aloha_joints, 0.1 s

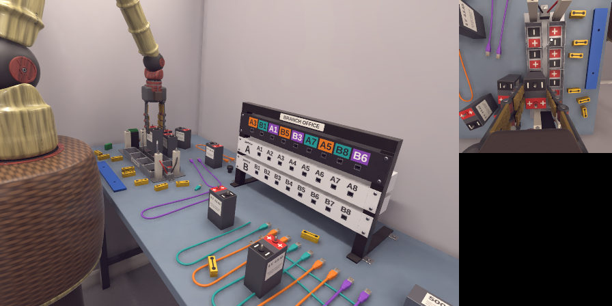R joints -22 19 28 95 0 38 121, 547 209 141, 0 0 -100, -99 17 0, 46. Torso joints 312. Base. Camera -89 -748 440, 73 60 -33, 65 -75 9
[-0.382, 0.333, 0.488, 1.662, 0.001, 0.655, 2.120, 0.35, 0.312, 0.000, 0.000, 0.000]

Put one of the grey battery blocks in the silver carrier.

[-0.382, 0.331, 0.486, 1.662, 0.000, 0.660, 2.120, 0.25, 0.313, 0.000, 0.000, 0.000]
